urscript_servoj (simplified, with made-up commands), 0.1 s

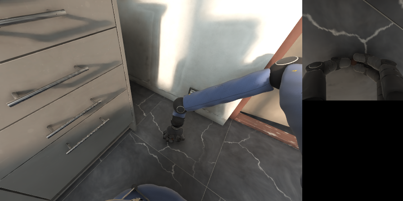R joints 88 22 -127 110 -54 -14 85, 597 -65 5, 0 0 -100, 1 100 0, 6, tips 0 -16 158, 15 11 160, -15 14 160. Torso joints 48. Base. Head 10 45. Camera 134 12 866, 69 12 -71, 17 -99 0
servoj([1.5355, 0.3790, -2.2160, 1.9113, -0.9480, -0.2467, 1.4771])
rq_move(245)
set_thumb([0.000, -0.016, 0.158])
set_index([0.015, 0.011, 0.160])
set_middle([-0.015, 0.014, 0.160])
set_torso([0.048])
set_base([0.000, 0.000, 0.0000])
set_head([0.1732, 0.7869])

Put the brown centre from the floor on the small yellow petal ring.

servoj([1.5486, 0.3840, -2.2082, 1.9257, -0.9600, -0.2397, 1.4860])
rq_move(255)
set_thumb([0.000, -0.014, 0.157])
set_index([0.015, 0.009, 0.159])
set_middle([-0.015, 0.010, 0.159])
set_base([0.000, 0.000, -0.0002])
set_head([0.1715, 0.7866])
